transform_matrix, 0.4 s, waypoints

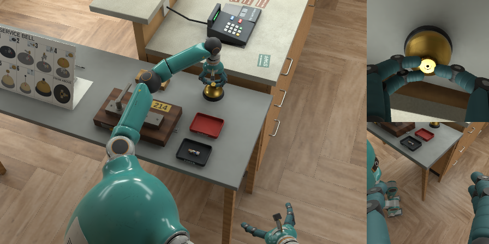R 343 -323 271, 28 78 -56, 96 -26 11, 126, tips 0 -75 146, 12 74 147, -12 74 147. L 642 391 58, 1 -1 -100, -77 64 -1, 15, tips 0 18 129, 12 -17 131, -12 -12 131. Base. Camera -147 -720 1520, 30 54 -79, 84 -54 -5
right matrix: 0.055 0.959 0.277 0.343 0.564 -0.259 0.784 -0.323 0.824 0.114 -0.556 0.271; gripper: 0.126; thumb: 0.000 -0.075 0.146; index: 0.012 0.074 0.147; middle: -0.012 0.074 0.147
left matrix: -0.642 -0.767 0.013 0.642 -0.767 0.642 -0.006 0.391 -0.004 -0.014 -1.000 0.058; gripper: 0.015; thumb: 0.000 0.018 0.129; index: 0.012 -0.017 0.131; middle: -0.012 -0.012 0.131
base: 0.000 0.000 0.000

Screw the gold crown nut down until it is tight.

right matrix: 0.055 0.959 0.277 0.344 0.564 -0.259 0.784 -0.323 0.824 0.113 -0.556 0.271
left matrix: -0.976 -0.217 0.006 0.644 -0.217 0.976 -0.003 0.388 -0.005 -0.004 -1.000 0.051; gripper: 0.001; thumb: 0.000 -0.006 0.112; index: 0.012 0.006 0.116; middle: -0.012 0.008 0.117
